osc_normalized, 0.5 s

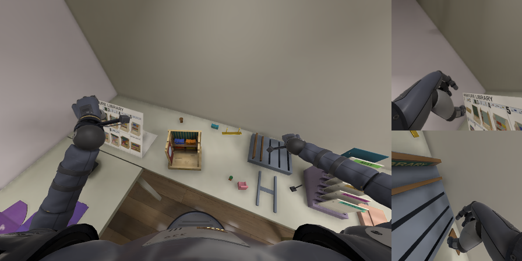R 508 -530 76, -5 -53 -85, 99 -12 2, 30, tips 15 16 124, 15 77 125, 7 44 74, -10 40 66, -21 39 60. L 529 396 352, 61 35 -71, -61 -35 -71, 28, tips 14 -18 124, 15 -76 126, 6 -44 74, -10 -40 66, -21 -39 60. Base. Head 0 52. Camera 125 0 723, 62 0 -79, 0 -100 0

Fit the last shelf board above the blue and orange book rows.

[0.057, -0.642, -0.107, 0.049, -0.012, -0.250, 0.38, 0.000, 0.000, 0.000, 0.000, 0.000, 0.000, 0.000, 0.000, 0.000, 0.000, 0.000, 0.000, 0.000, 0.000, 0.000, 0.000, 0.000, 0.000, 0.000, 0.000, 0.000, 0.43, 0.000, 0.000, 0.000, 0.000, 0.000, 0.000, 0.000, 0.000, 0.000, 0.000, 0.000, 0.000, 0.000, 0.000, 0.000, 0.000, 0.000, 0.000, 0.000, 0.000]
